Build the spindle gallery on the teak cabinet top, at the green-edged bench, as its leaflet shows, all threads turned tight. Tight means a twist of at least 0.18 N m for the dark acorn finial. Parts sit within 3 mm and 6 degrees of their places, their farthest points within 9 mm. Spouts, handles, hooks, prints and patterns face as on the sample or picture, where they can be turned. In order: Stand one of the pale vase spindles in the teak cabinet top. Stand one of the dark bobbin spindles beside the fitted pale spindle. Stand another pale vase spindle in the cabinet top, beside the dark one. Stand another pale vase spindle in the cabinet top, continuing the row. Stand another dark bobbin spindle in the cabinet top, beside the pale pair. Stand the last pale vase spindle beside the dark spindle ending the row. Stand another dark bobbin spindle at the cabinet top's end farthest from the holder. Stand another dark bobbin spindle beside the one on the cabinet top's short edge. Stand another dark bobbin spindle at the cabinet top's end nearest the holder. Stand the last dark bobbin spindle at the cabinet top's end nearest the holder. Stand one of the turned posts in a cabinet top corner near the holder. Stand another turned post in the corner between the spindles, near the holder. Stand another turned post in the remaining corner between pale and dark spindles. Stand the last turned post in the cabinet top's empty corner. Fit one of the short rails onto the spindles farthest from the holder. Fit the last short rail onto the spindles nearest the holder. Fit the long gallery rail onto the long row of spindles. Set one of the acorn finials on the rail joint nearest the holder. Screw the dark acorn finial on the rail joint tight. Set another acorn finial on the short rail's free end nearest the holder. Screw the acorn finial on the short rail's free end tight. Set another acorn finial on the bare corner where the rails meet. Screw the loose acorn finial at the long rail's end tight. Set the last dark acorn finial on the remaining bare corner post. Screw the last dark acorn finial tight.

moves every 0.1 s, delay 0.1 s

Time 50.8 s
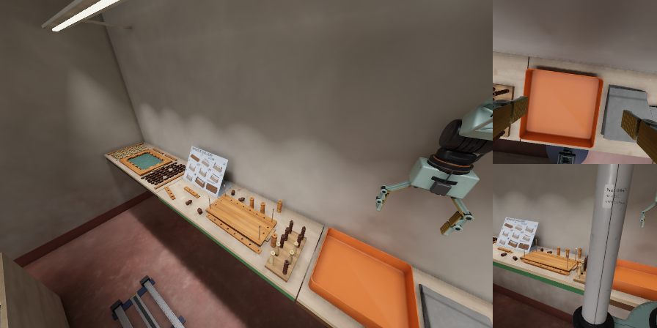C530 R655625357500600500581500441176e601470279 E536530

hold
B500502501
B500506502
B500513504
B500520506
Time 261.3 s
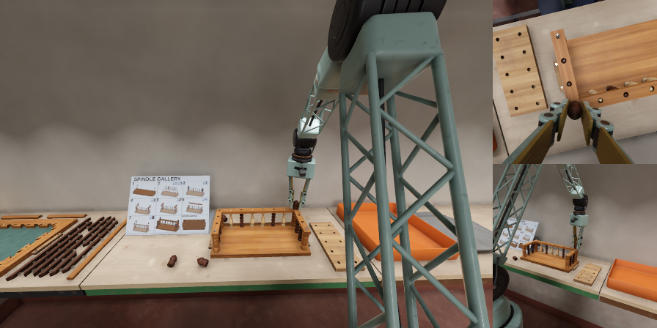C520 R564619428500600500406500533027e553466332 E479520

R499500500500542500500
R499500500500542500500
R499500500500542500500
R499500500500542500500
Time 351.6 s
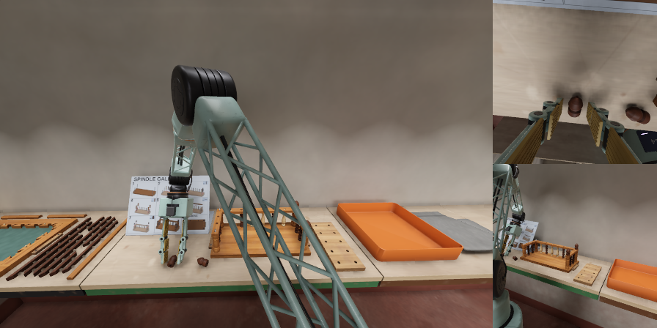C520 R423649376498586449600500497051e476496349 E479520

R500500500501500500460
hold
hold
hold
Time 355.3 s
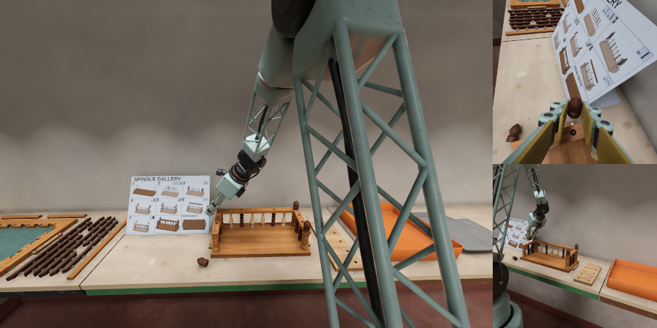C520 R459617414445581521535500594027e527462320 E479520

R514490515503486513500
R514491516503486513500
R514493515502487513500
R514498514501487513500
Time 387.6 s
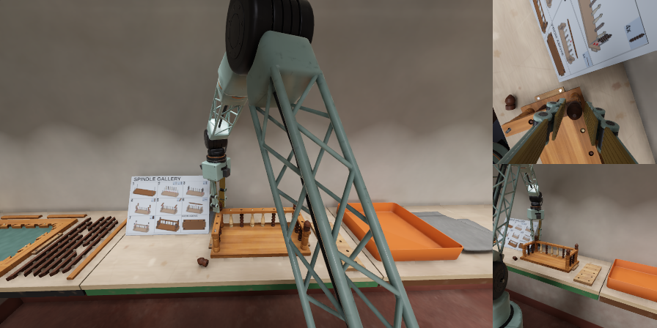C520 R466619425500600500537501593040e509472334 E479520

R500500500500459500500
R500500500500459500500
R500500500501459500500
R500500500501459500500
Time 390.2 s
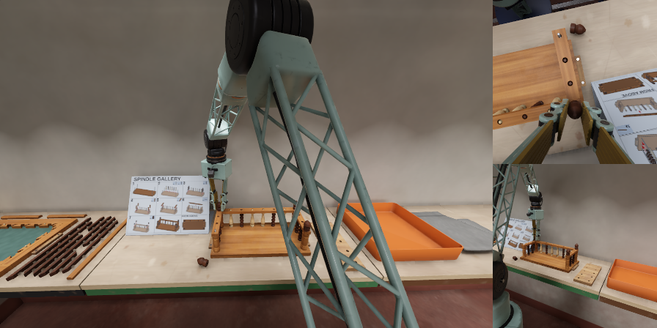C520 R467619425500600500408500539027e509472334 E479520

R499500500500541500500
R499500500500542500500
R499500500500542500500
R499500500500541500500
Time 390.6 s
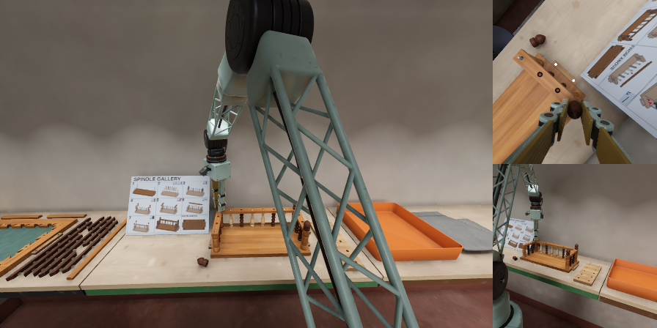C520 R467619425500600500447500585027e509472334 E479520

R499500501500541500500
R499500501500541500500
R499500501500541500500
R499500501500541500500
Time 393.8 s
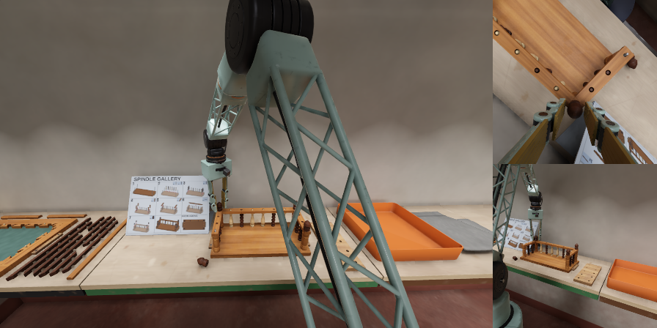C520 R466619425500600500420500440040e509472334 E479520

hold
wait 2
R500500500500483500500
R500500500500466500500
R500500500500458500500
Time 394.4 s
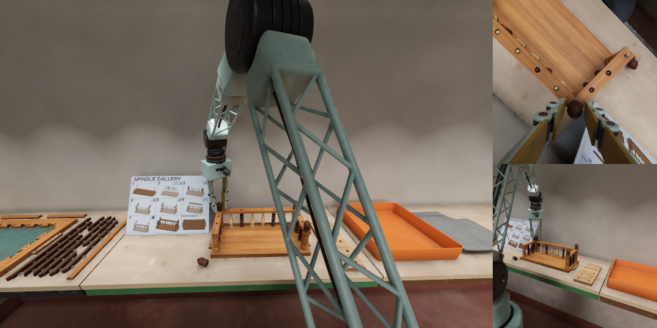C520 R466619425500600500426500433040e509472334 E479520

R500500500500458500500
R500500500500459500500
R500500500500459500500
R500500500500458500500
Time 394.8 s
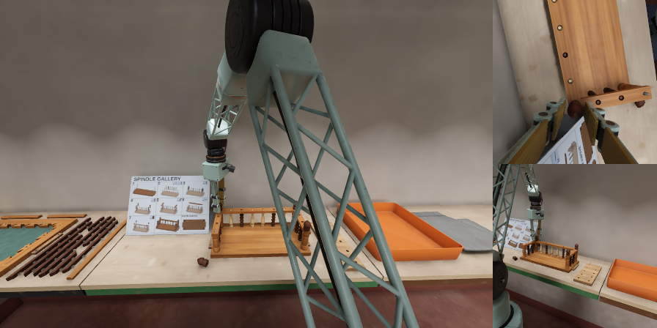C520 R466619425500600500470500404040e509472334 E479520

R500500500500458500500
R500500500500459500500
R500500500500459500500
R500500500500459500500
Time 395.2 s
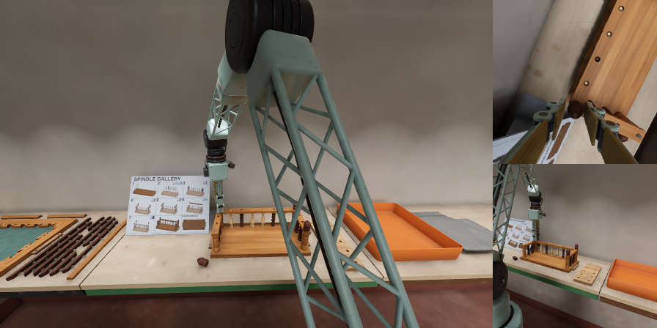C520 R466619425500600500538500408040e509472334 E479520

R500500500500459500500
R500500500500459500500
R500500500500459500500
R500500500500459500500
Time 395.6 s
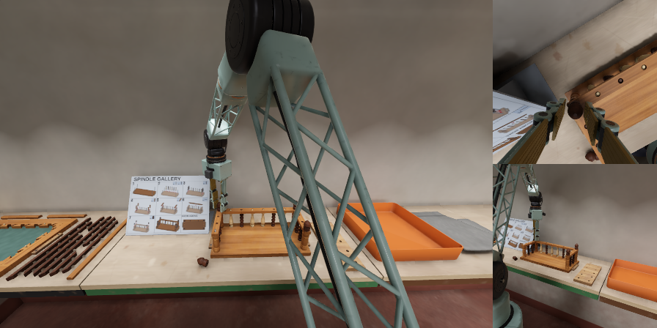C520 R466619425500600500584500446040e509472334 E479520

R500500500500459500500
R500500500500458500500
R500500500500458500500
R500500500500459500500
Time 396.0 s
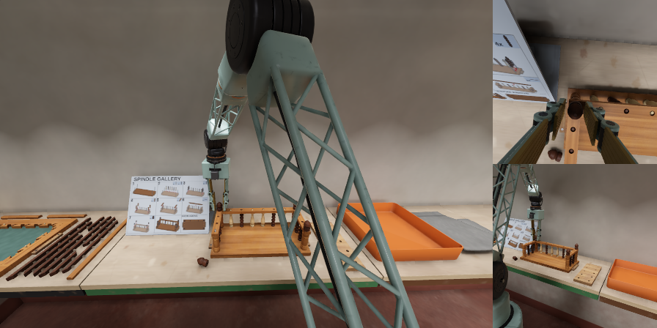C520 R466619425500600500600500505040e509472334 E479520

R500500500500459500500
R500500500500459500500
R500500501500459500500
R500500500501459500500
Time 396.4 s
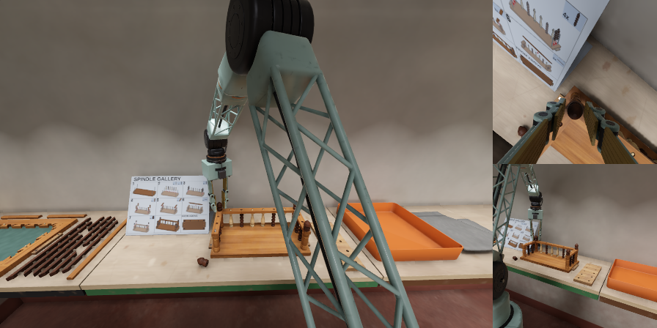C520 R466619425500600500579501562040e509472334 E479520

R500500500501459500500
R500500500500459500500
R500500501500458500500
R500500500500459500500
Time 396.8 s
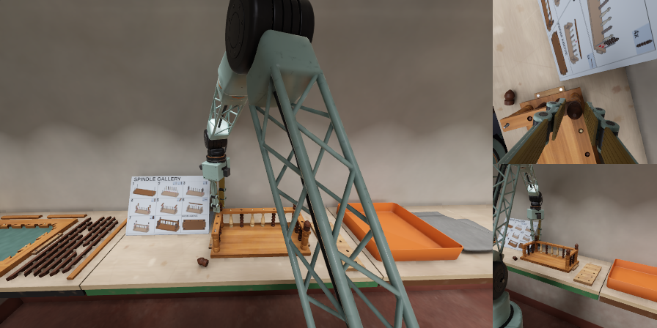C520 R466619425500600500529500596040e509472334 E479520

R500499499500459500500
R500501500500459500500
R500500500500459500500
R500500500500459500500
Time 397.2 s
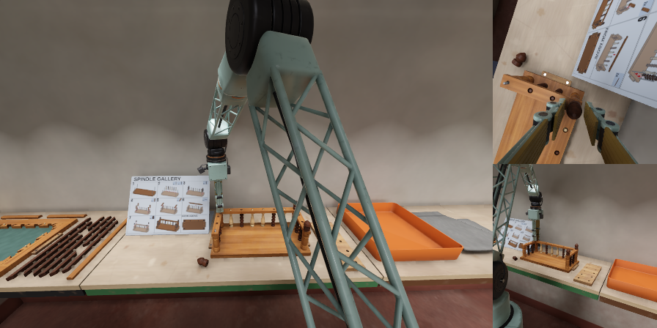C520 R466619425500600500469500595040e509472334 E479520

R500500500500459500500
R500500500500459500500
R500500500500459500500
R500500500500459500500
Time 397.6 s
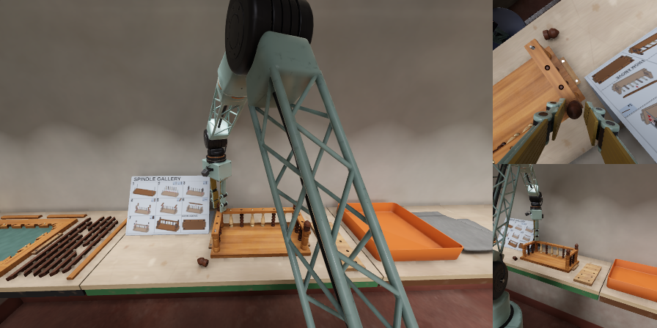C520 R466619425500600499420500560040e509472334 E479520

R500500500500458500500
R500500500500459500500
R500500500500462500460
R500500500500474500500
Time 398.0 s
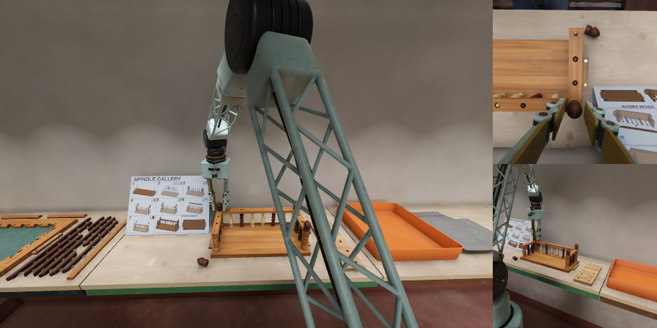C520 R466619425500600500400500503040e508472334 E479520

R500500500500487500500
R500500500
hold
hold
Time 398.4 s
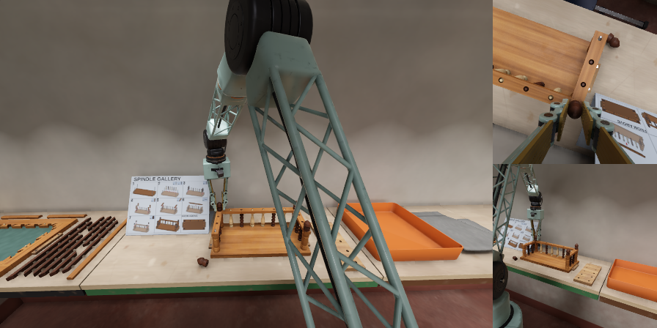C520 R466619425501600500403500477027e508472334 E479520

hold
hold
R500500500500517500500
R500500500500535500500
R500500500500542500500
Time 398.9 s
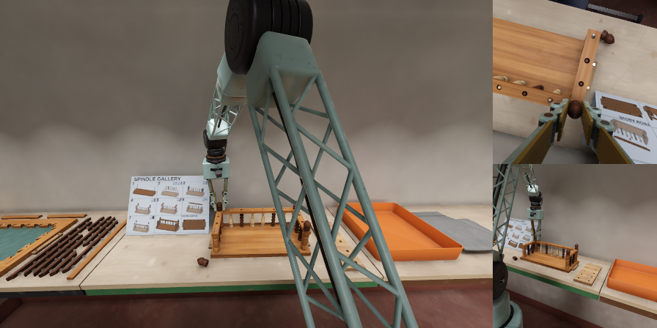C520 R466619425500600500400500494027e508472334 E479520

R500500500500542500500
R500500500501542500500
R499500500501541500500
R499500500500542500500
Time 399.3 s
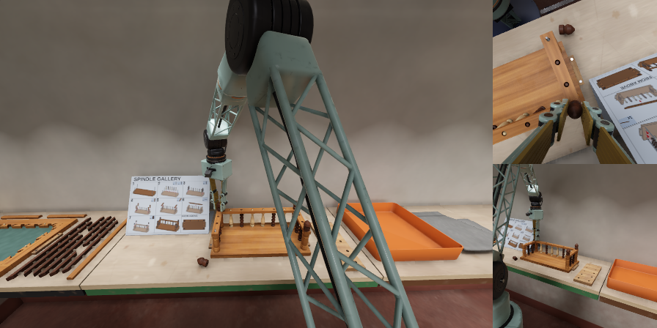C520 R467619425500600500415500553027e509472334 E479520

R499500500500542501500
R499500500500542501500
R499500501500542500500
R499500501500542500500
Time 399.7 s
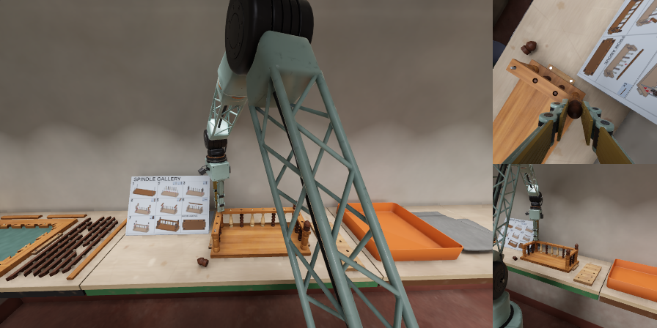C520 R467619425500600500462500593027e509472334 E479520

R499500501500542500500
R499499501500542500500
R499499501500542500500
R499499501500542500500
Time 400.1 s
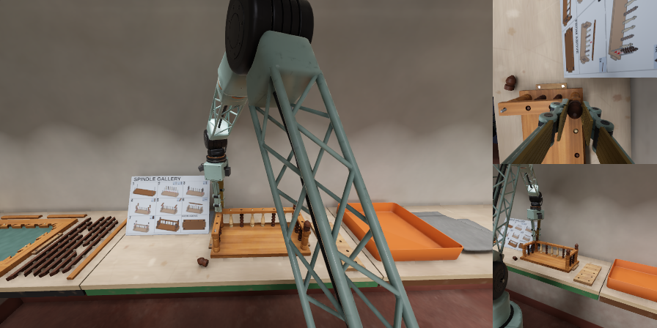C520 R467619425500600500523500597027e509472334 E479520

R499499501500542500500
R499499501500541500500
R499499501500542500500
R499499501500542500500
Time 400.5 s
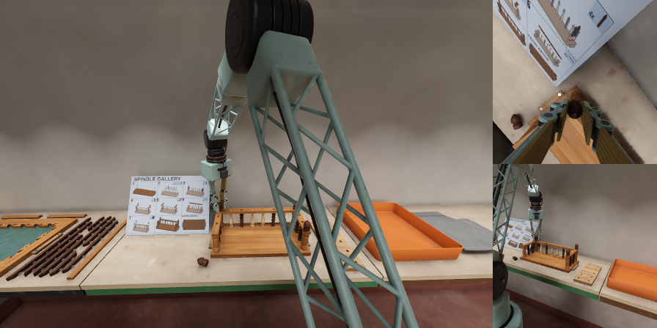C520 R467619425500600500575500566027e509472334 E479520

R499499501500542500500
R499499501501542500500
R500499501500541500500
R500499500500533500500
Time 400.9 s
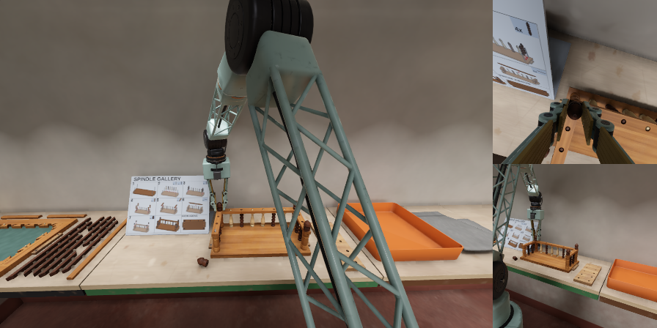C520 R466619425500600500599500511028e508472334 E479520

R500500500500524500500
R500500499500516500500
R500500500500510501500
R499500500500507501500
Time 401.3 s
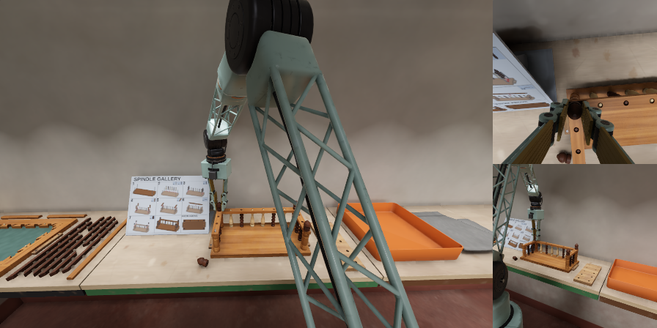C520 R467619425500600500598500479027e509472334 E479520

R499500500500507500500
hold
hold
hold
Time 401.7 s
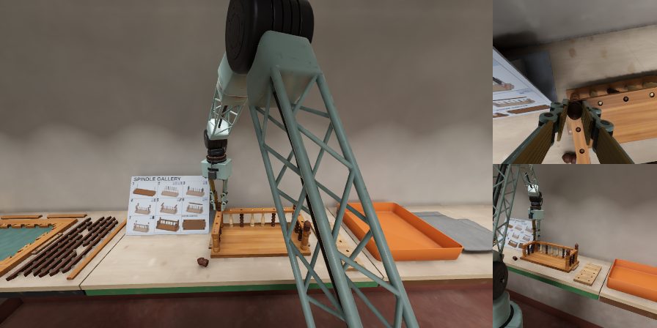C520 R466619425500600500596500473027e509472334 E479520

R500500500500501500515
hold
hold
hold
hold
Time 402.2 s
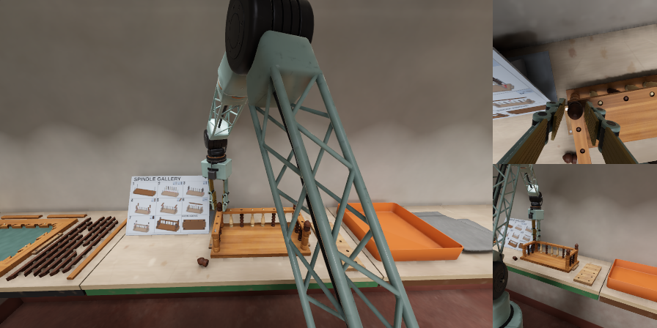C520 R466619425500600500596500472042e509472334 E479520

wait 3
R500491500
R499482500500499500510
R499474498498497501500
R498473495495493501500
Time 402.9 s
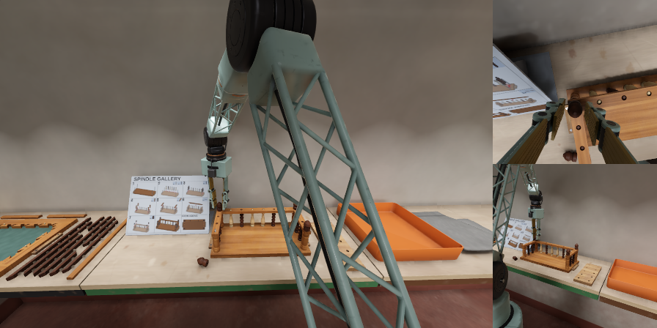C520 R466615425500600500596500472042e509471333 E479520

R497479488492489501500
R494488481490486502500
R493497477489485501500
R493500476488484501500
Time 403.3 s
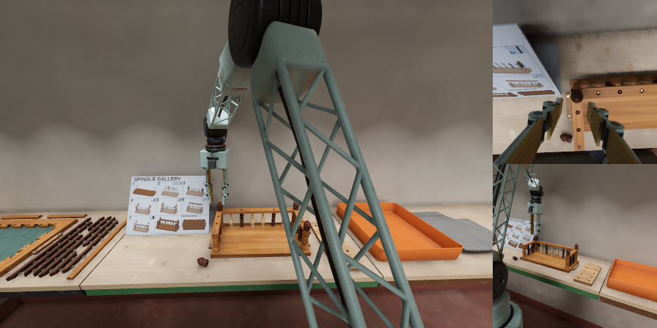C520 R465607420498600491599500486052e510470332 E479520

R492502475487484500500
R493504476487484499500
R492504476488484498500
R493504476488485498500
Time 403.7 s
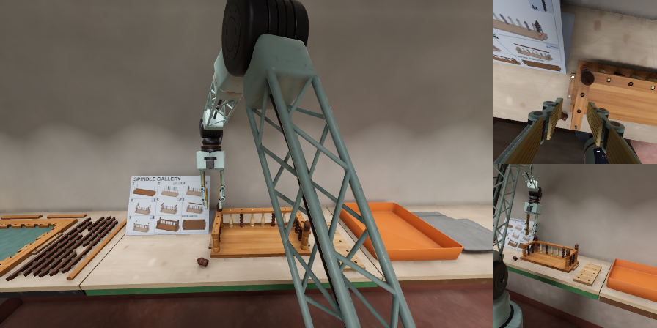C520 R462607410502597475600500509052e506474335 E479520

R493504476488485498500
R493505477488484497500
R493504476488484496500
R493506476488485495500
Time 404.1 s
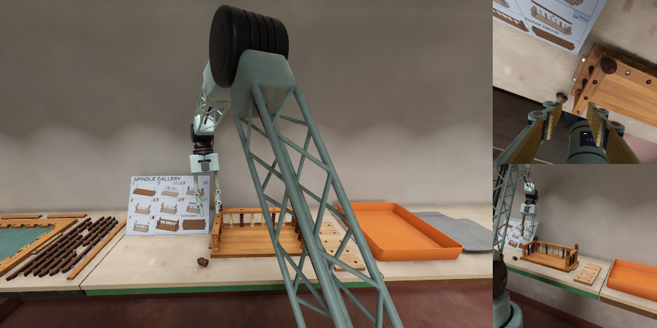C520 R459608400512592463595500532052e499478339 E479520

R493506477489485495500
R493508478489484494500
R494509478490484493500
R494512479490485493500
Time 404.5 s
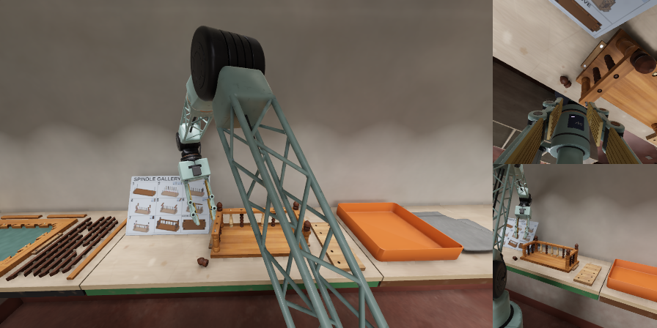C520 R456610392526585455587500550052e489484342 E479520

R494513480491485493500
R494516482491485492500
R495517483492485491500
R496519486492484491500
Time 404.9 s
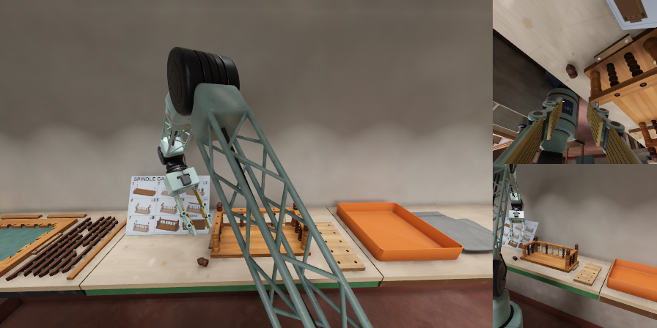C520 R454616382547574452571500571052e476492343 E479520

R497521488493484491500
R497522491494485491500
R498523493494485491500
R499524496495485491500
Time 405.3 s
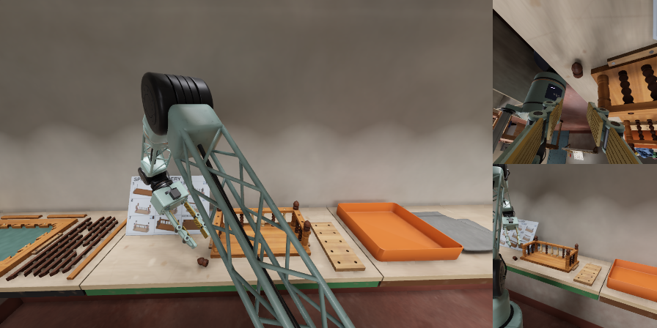C520 R452625377566562459553500585052e461502343 E479520

R499527497496487491500
R500528498498489493500
R500526500
R500520500500498500500
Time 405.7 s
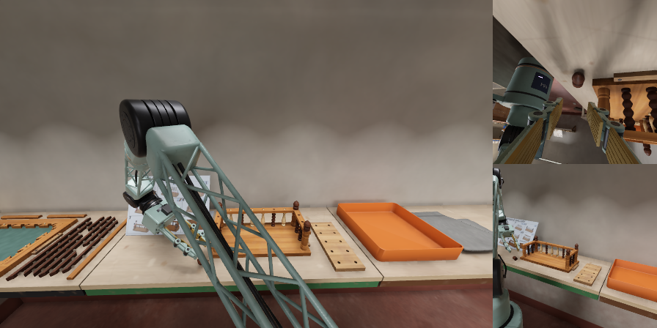C520 R452636375581550469536500593052e448513343 E479520

R500512501
hold
hold
R500500500
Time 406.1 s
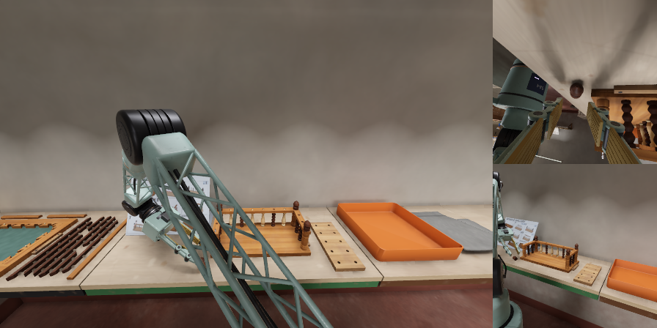C520 R452642376582550470534500594052e446517345 E479520

R500501500
R500505499
R499509499
R499514499
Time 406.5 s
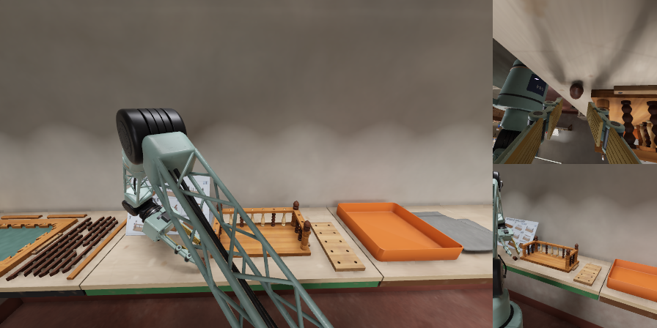C520 R452642375581550470534500594052e446517345 E479520

R500516500
R500515500
R500512500500499500460
R500507500500499500460
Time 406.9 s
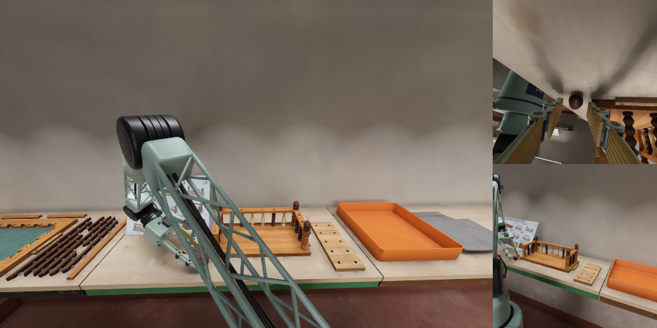C520 R452648375581550470534500594052e444521346 E479520

R500504500500500500460
R500501500501500501460
R500500500501500501470
hold
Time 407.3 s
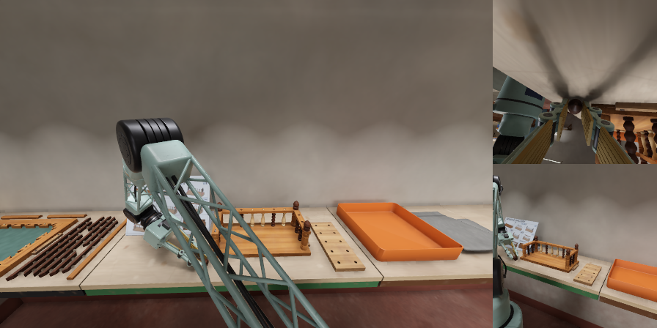C520 R452650375582550471534500594028e443522346 E479520

hold
hold
hold
R500494500500500501500
R500488500500498502500
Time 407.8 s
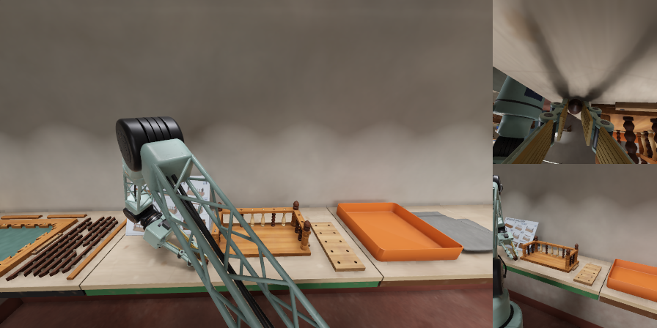C520 R452650375581550471534500594027e443521346 E479520

R500484500502496507500
R500483500504493511500
R500482500504491514500
R500481501504491516500
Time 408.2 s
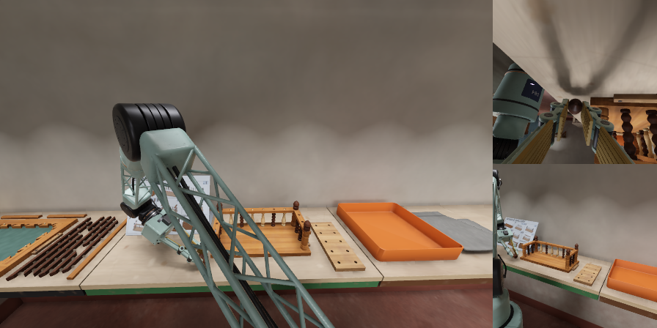C520 R452645375578557477528500596027e447511341 E479520

R500481501504491516500
R501481501503491516500
R501481501503491516500
R501481502502491516500
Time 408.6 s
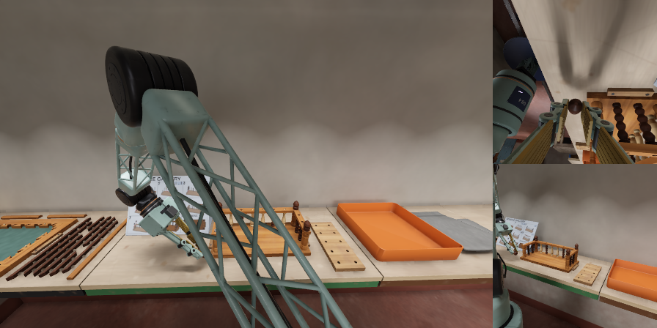C520 R452637376566574490515500599027e460492329 E479520

R501481502501491516500
R502481503501491516500
R503481503500491516500
R504481503500491516500
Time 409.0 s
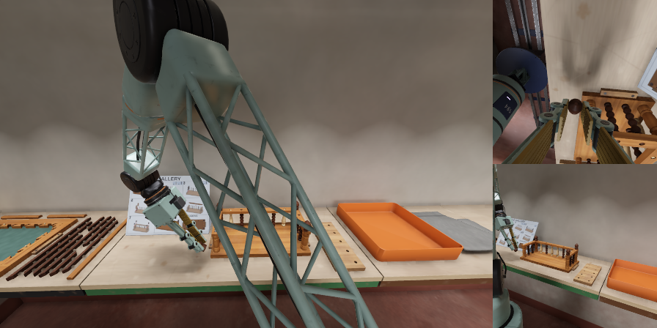C520 R453629376548588500501499600027e477476318 E479520

R505482504499491516500
R505482504498491516500
R506483505498491516500
R507483506497491516500
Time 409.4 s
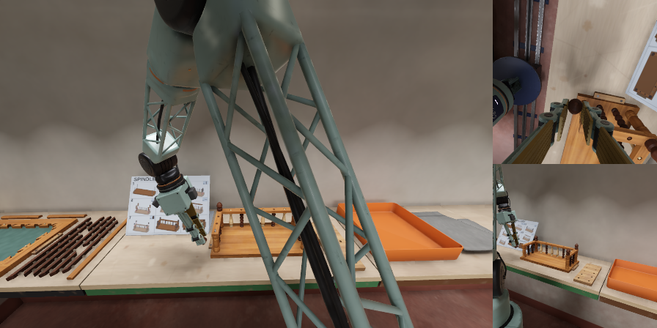C520 R455622378527596504487499599027e495465309 E479520

R509484507497491516500
R510486508496491516500
R511488508496491515500
R512490510496491515500
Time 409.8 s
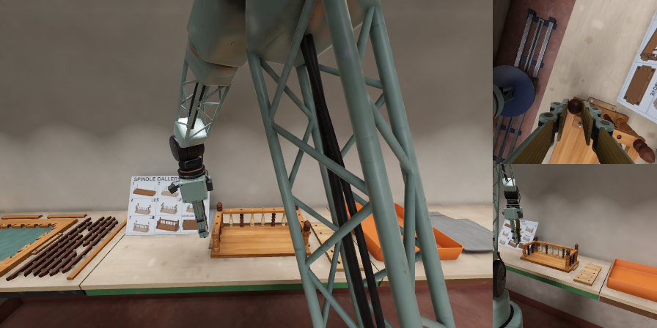C520 R458615381503600502474499597027e510458304 E479520

R513492510495491515500
R514492510495491515500
R514494510494491514500
R514495510494491514500
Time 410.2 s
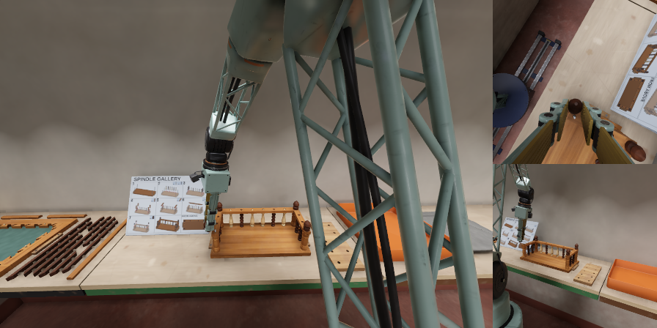C520 R463611385481598494462498592027e521457305 E479520

R513499511493491513500
R512502509494492512500
R507506506495494509500
R503506502497496506500
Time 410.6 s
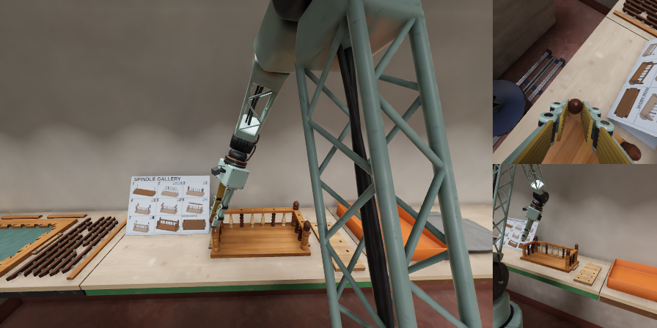C520 R469610389464592482451498587027e527460315 E479520

R500505500498498502500
hold
hold
hold
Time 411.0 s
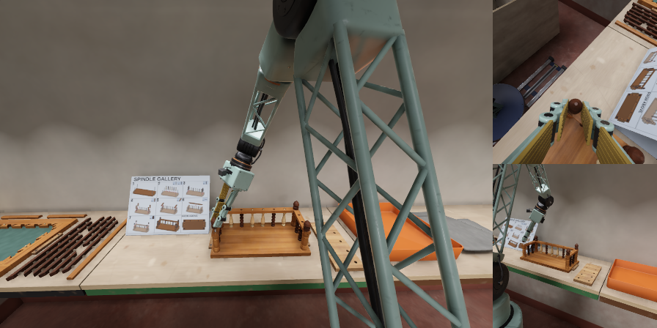C520 R470612390460589477448498585027e528462321 E479520

R500504500
R501509500
R500511500
R500509500
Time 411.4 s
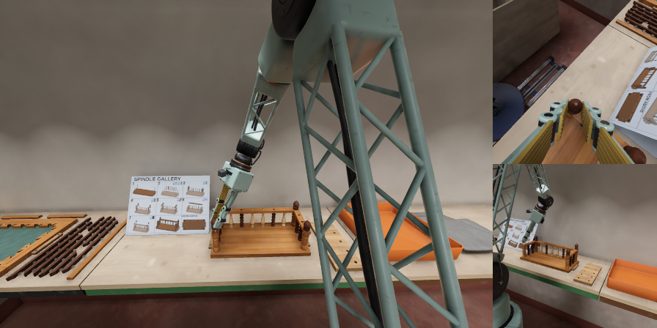C520 R470614390460589477448498585027e527462322 E479520

hold
R500506499
hold
hold
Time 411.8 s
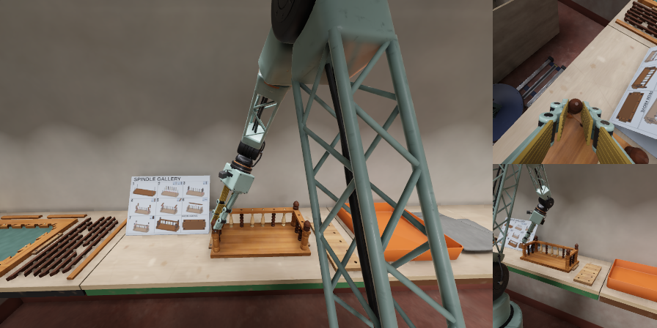C520 R470615390459588477448498585027e527463323 E479520

R500501499
R500498499
R501499499501500500500
R501501501501500501500
